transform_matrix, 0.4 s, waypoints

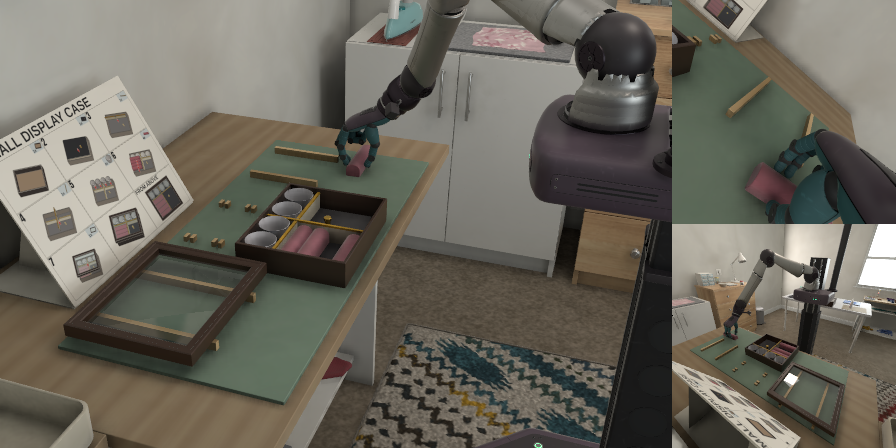R 577 -338 835, 7 0 -100, 100 5 7, 33, tips 15 22 125, 24 70 126, 7 71 126, -9 40 66, -21 40 59. Base. Camera 55 1248 1599, 30 -82 -49, -94 -34 0
matrix: -0.047 0.996 0.070 0.577 0.999 0.047 0.004 -0.338 0.000 0.070 -0.998 0.835; gripper: 0.033; thumb: 0.015 0.022 0.125; index: 0.024 0.070 0.126; middle: 0.007 0.071 0.126; ring: -0.009 0.040 0.066; little: -0.021 0.040 0.059
base: 0.000 0.000 0.000

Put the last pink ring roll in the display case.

matrix: -0.047 0.996 0.070 0.577 0.999 0.047 0.003 -0.338 0.000 0.070 -0.998 0.835; gripper: 0.014; thumb: 0.015 0.026 0.124; index: 0.024 0.063 0.126; middle: 0.007 0.065 0.126; ring: -0.010 0.040 0.066
